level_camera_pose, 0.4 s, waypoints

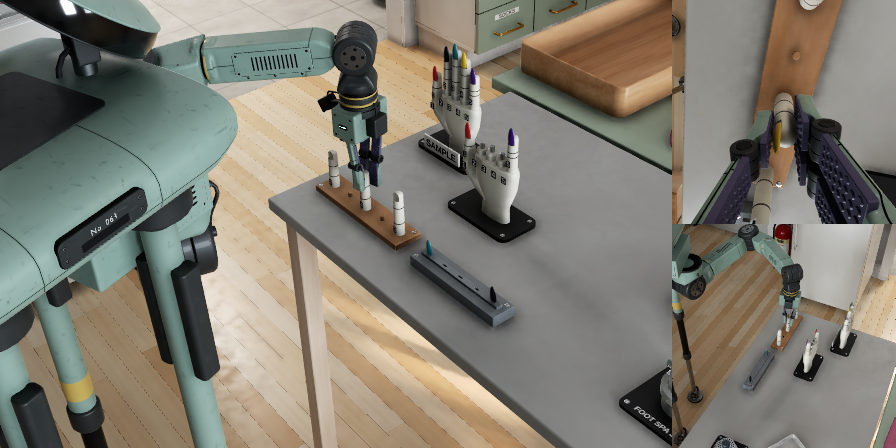R -21 957 1450, 0 100 0, 67 0 74, 16. Base. Camera 1034, -4 59 81, 100 7 0
R495739613500600500567500574016 B500500500

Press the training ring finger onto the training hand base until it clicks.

R519712607500600500567500574008
